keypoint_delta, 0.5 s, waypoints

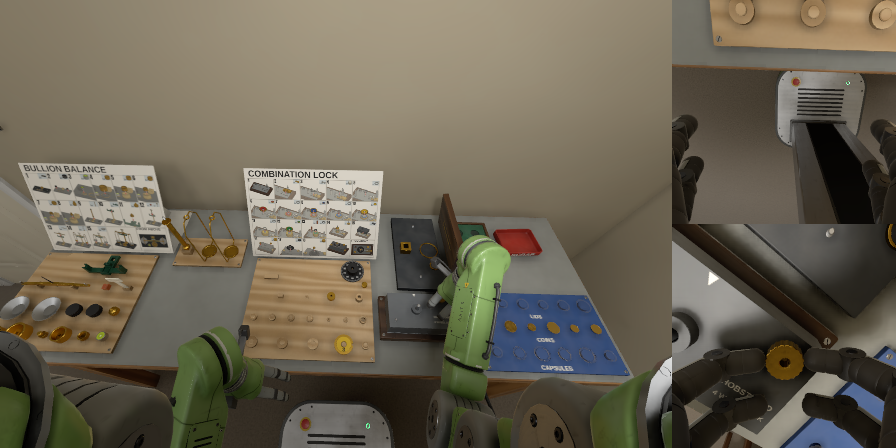R 299 741 289, 0 100 0, 79 0 61, 25, tips 19 -20 131, 18 21 131, -18 20 130, -18 -20 131. L -183 692 87, 0 100 0, 100 0 -2, 126, tips 18 74 147, 18 -74 147, -18 -74 147, -18 74 147. Base. Camera 813, 0 79 61, 100 0 0

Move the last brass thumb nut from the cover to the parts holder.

R497500499492501504509501493t500498499i500498499m500491500r500509500 L500500500500500500500500500 B500500500
